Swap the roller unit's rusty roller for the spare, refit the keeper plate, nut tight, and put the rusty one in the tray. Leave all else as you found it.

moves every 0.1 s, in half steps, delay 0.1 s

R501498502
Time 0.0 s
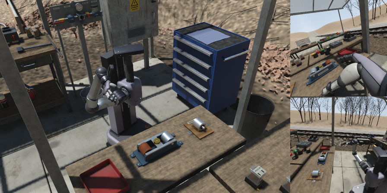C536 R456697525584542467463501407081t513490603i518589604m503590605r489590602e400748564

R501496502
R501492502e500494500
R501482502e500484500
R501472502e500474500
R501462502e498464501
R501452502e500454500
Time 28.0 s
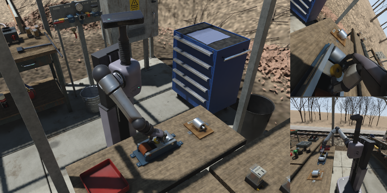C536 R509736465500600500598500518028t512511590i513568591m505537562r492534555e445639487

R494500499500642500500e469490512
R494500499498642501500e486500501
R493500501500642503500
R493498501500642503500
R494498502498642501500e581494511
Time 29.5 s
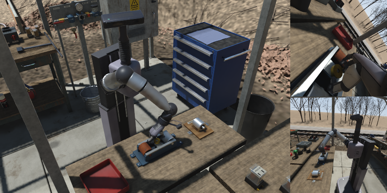C536 R507736466500600500408500460028t513511590i513568591m505537562r492534555e472644492

R502500506500634500500
R501498504501598502500
R501498504501556502500
R500498503500524500500
hold
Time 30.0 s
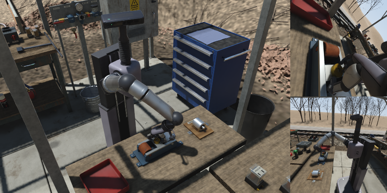C536 R508736466500600501404499529028t513511590i513568591m505537562r492534555e475653487

hold
hold
Rt500503500i500496500
Rt500505500i500495500
hold
Ri501495500
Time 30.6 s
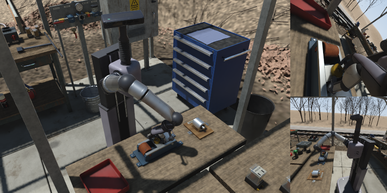C536 R508736466500600500405500531025t513513590i513565591m505537562r492534555e474653487

Rt500498500i501495500
Rt500497500i501495500
Rt500499500i500499500
Rt500503500i500497499m500500499r500500499
Rt501507499i501494498m500500497r500500497
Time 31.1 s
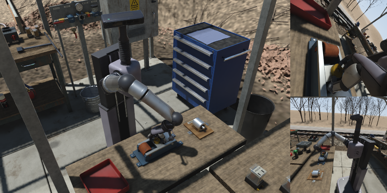C536 R507736466500600500405500531021t513514591i514560591m505537562r492534555e474653487

Rt500509498i501492497
R501498502500492500500m500500497
R500498503500456500500t501509498i502490497m500500497r500500498e505484516
R498498501500412500500r500500498
R498498501500378500500m500500497r500500498
R497498500500362500500i501490496r500500498
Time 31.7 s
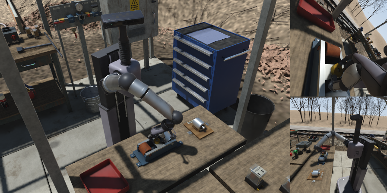C536 R508736466500600500401500514019t514516591i514559592m505537557r492534551e475651488

R499498498500356500500
R499498498498354501500t500509497m500500498r500500498e456446523
R499498498498354501500
R499498498498354501500
R500498497501354502500m500501498r500501499
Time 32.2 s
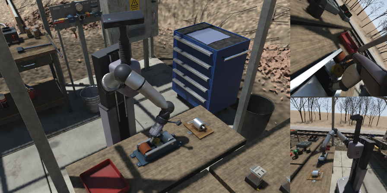C536 R507736466500600500432500427019t514516591i514559592m505537554r492534548e468641493

R500498497501352502500
R500498497500352500500
R502500499500352500500
R502500499500354500500r500501499
R502500499500354500500
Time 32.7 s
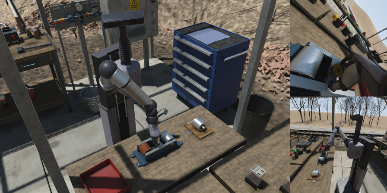C536 R508736465500600500525500403019t515516591i514559592m505538552r492535548e451636491

R503500500499354498500
R503498500499354498500
R503498500499354498500
R503498500500354500500
R503498500500354500500
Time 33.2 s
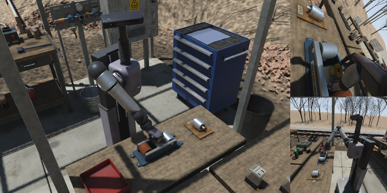C536 R508736465500600500595500468019t514516591i514559592m505538552r492536547e441636490

R501498502500354500500e550538467
R501500502500354500500
R501498502500354500500
R501498502500354500500
R501498502501354502500e579558477
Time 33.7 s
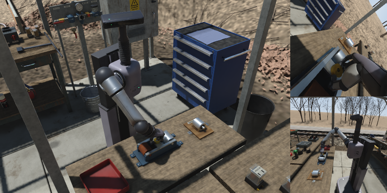C536 R508736466501600499579500562019t514516591i514559592m505538552r492536547e450643485

R500498503500354500500t498509497
R500498503500354500500
R500498503500354500500
R500498503501362502500
R501498502501398502500e557516516
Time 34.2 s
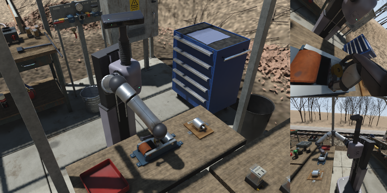C536 R508736466501600500491500600019t513517591i514559592m505538552r492536547e465652482

hold
R501498502500476500500
hold
hold
hold
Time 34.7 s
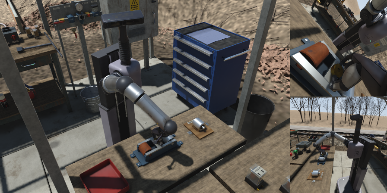C536 R508735466500600500449500586019t513517591i514560592m505538552r492536547e472654484

Rt500506498i501492498
R503498503500502500500t500502499i501497499
R503498503500516500500t500499500i500501500
R503498503500536500500t500497500i500502500
R501498502500572500500t499496500i499503500
R501498502500604500500t498495500i499504500
R500498500500626500500t499496500i499506500m500499504r500499504
